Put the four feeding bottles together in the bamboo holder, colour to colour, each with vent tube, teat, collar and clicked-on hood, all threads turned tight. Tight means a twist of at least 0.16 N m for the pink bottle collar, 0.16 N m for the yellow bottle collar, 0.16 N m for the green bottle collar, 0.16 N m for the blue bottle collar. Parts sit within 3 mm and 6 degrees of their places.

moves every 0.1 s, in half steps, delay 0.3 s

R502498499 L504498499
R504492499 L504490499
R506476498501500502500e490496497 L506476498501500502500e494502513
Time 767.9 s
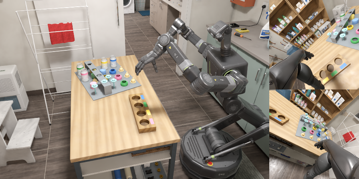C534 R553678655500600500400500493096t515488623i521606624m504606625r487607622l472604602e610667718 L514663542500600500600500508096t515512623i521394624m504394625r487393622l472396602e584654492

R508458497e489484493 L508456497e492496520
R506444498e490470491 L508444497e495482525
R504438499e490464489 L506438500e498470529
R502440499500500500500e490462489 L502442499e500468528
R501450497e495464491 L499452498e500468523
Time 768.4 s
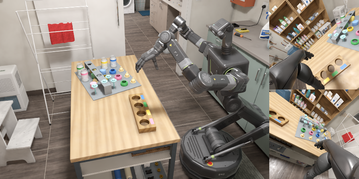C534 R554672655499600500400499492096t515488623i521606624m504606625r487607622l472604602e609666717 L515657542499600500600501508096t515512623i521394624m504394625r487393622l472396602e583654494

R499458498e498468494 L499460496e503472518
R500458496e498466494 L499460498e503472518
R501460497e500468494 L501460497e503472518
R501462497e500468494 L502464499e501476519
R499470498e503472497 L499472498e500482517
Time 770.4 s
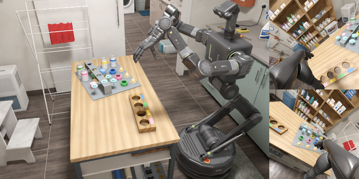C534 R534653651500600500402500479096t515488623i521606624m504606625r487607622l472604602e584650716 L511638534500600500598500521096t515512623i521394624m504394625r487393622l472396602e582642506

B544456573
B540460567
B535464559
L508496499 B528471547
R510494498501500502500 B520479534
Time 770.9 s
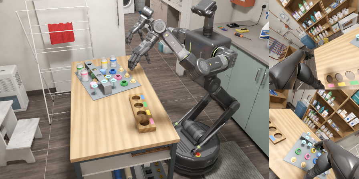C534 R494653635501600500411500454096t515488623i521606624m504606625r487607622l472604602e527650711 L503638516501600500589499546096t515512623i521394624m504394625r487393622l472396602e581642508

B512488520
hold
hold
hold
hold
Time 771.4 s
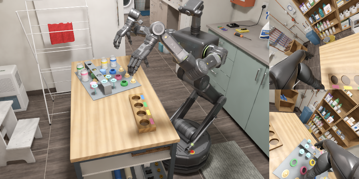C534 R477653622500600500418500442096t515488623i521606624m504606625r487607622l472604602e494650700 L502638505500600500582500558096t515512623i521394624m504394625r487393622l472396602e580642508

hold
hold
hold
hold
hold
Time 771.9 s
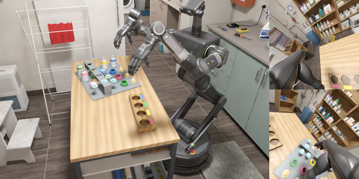C534 R478653622500600500418500443096t515488623i521606624m504606625r487607622l472604602e494650700 L502638506500600500582500558096t515512623i521394624m504394625r487393622l472396602e580642509

hold
hold
hold
Ri501500500r500495501
Rm501500500r500472499l501485506
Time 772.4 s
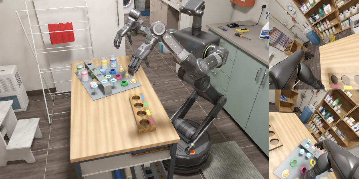C534 R478653622500600500418500442096t515488623i521606624m504606625r487607622l472604602e494650700 L502638506500600500582500558096t515512623i521394624m504394625r487393622l472396602e580642509

Ri502500500m502500500r501440477l505454502
Rr502441452l507437478
Rr505466447l506452454
Rr503492468l504481457
Rr500499492l500500479
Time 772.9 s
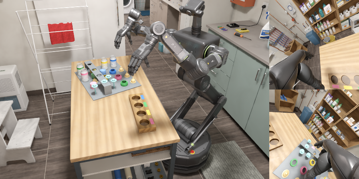C534 R478653622500600500418500442096t515488623i523605624m505606625r485559611l473572609e494650700 L502638506500600500582500558096t515512623i521394624m504394625r487393622l472396602e579642509

Rr500500498l501500496
R500500506500504500500t500504501i501493501m500496500r499500497l501500497 L514500497
R495510521500516500500t500510501i501487501m500490500 L538504492500498500500e535502474
R486524543500532500500t500511501i500486501m500488500 L563510487500494500500e564496455
R476540569500548500500t500513500i500488500m500488500 L585514483500492500500e588494444
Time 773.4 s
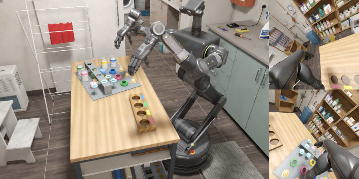C534 R478653622500600500418500443096t515488623i523605624m506606625r490540569l479538563e494650700 L502638506500600500582500558096t515512623i521394624m504394625r487393622l472396602e579642509

R470552586500560500500t500512500i500496500m500488500e540514562 L596520482500492500500e604490447
R464554592501566502500t500506500i500496500m500495500 L596518483500492500500e612482452
R465556594501566502500t500505500i500497500m500495500 L596516483500492500500e615476459
R466562594502566499500t500508500i500496500 L596520482502494499500e603494468
R463560595502566499500t500501500i500499500m500499500 L595518480502494499500e593508476
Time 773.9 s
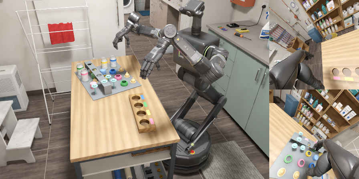C534 R473661635501600500405500470070t515504624i524588626m506590625r490540566l479539560e500653710 L517642503500600499579500561096t515512623i521394624m504394625r487393622l472396602e595642498

R464558592500566500500t500499500m501499500 L594518482502492499500
R464558592501566502500t500497500 L594520482502492499500
R464558592501566502500m500499500 L594518482502492499500
R462560593502566499500 L594518482500492500500
R464560592502566499500 L593518480500492500500
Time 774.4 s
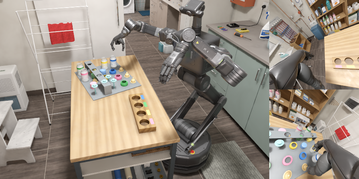C534 R462677661500600499405501532061t515509624i524585626m506586625r490540566l479539560e511654723 L543647498500600500574501567096t515512623i521394624m504394625r487393622l472396602e621641491

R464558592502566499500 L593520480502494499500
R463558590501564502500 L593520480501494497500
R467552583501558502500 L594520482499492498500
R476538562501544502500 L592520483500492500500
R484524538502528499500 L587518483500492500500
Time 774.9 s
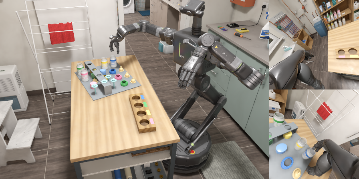C534 R453692684500600500438501578062t515508624i524585626m506585625r490540566l479539560e516653727 L566652494499600500570500571096t515512623i521394624m504394625r487393622l472396602e644647491

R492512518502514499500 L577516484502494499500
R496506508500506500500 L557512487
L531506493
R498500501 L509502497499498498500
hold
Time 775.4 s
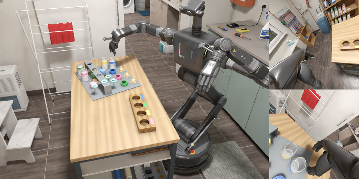C534 R448700696500600500462500593062t515508624i524585626m506585625r490540566l479539560e515654726 L586656490499600500566501575096t515512623i521394624m504394625r487393622l472396602e668650498

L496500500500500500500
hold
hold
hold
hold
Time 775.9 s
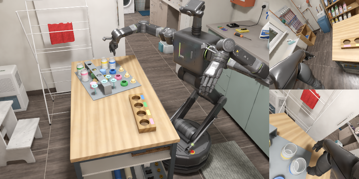C534 R448701696500600500463500593062t515508624i524585626m506585625r490540566l479539560e515654727 L589657490500600500565500576096t515512623i521394624m504394625r487393622l472396602e672651501

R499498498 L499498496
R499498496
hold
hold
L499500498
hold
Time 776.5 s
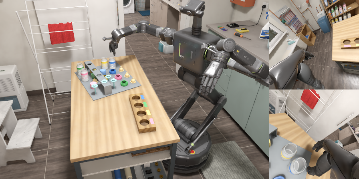C534 R448700696500600500463500593062t515508624i524585626m506585625r490540566l479539560e515654726 L590657490500600500565500576096t515512623i521394624m504394625r487393622l472396602e672651501

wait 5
R496496478
R491496459
R488498449
R490500457502502499500
R493500470e480502482
R497500482e490498489
hold
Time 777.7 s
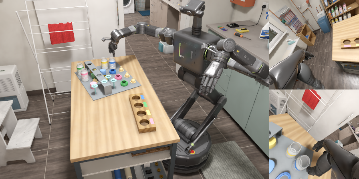C534 R447700691500600499463500593062t515508624i524585626m506585625r490540566l479539560e511657723 L590657490500600500565500576096t515512623i521394624m504394625r487393622l472396602e672651501

hold
hold
R497518499
R497536497
R499546498500498500500
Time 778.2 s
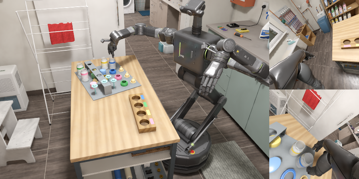C534 R446700686500600500464500593062t515508624i524585626m506585625r490540566l479539560e508657720 L590657489500600500565500576096t515512623i521394624m504394625r487393622l472396602e673650501

R499538498
R500522500
hold
hold
hold
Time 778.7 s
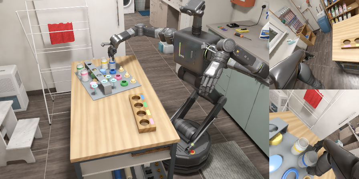C534 R445709686500600500463500593062t515508624i524585626m506585625r490540566l479539560e508658720 L589657489500600500565500576096t515512623i521394624m504394625r487393622l472396602e673650501

Rt500505500i500496500m500495500
hold
Rt500505500i500496500m500495500
Rt500504500i500495500m500495500
Rt500504500i500495500m500495500
Rt500504500i500495500m500495500
Rt500504500i500495500m500495500
